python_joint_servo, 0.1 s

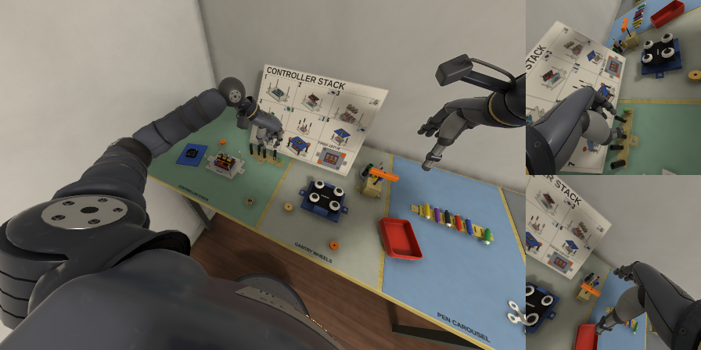R joints 84 42 -58 115 -118 103 -118, 524 -158 1093, 0 0 -100, 100 0 0, 96, tips 15 -12 123, 21 106 124, 4 106 125, -13 107 122, -28 104 102. L joints 48 52 -40 104 80 -73 -17, 533 218 924, 0 -1 -100, -58 81 -1, 14, tips 14 -26 125, 15 -67 125, 7 -43 74, -10 -40 66, -22 -39 60. Torso joints 658. Head 27 53. Camera 116 34 1361, 53 27 -80, 45 -89 0
right.servo_j([1.471, 0.728, -1.010, 2.014, -2.056, 1.798, -2.068])
right.gripper.move(0.096)
right.move_thumb(0.015, -0.012, 0.123)
right.move_index(0.021, 0.106, 0.124)
right.move_middle(0.004, 0.106, 0.125)
right.move_ring(-0.013, 0.107, 0.122)
right.move_little(-0.028, 0.104, 0.102)
left.servo_j([0.834, 0.914, -0.702, 1.818, 1.390, -1.267, -0.294])
left.gripper.move(0.014)
left.move_thumb(0.014, -0.026, 0.125)
left.move_index(0.015, -0.067, 0.125)
left.move_middle(0.007, -0.043, 0.074)
left.move_ring(-0.010, -0.040, 0.066)
left.move_little(-0.022, -0.039, 0.060)
torso.move(0.658)
head.move(0.471, 0.931)

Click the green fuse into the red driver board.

left.servo_j([0.875, 0.811, -0.728, 1.687, 1.484, -1.304, -0.560])
left.gripper.move(0.013)
left.move_thumb(0.015, -0.026, 0.125)
left.move_index(0.015, -0.066, 0.125)
left.move_ring(-0.010, -0.040, 0.065)
left.move_little(-0.021, -0.039, 0.060)
